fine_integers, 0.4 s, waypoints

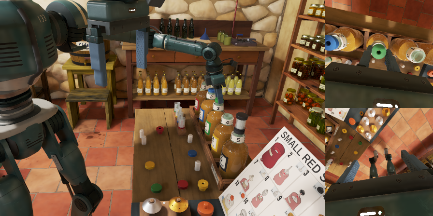R 526 -69 508, 0 0 -100, 0 -100 0, 110. L 547 534 224, 22 15 -96, 54 -84 -1, 35. Base. Camera 813 -419 655, -44 77 -45, 86 51 3
52623,-6906,50782,-31412,-2,0,11000,54714,53405,22382,-29065,-8548,-3968,3477,0,0,0

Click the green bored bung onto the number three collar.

52621,-6914,50784,-31412,-1,0,11000,54610,53489,19999,-29121,-8580,-3709,2554,3,9,1
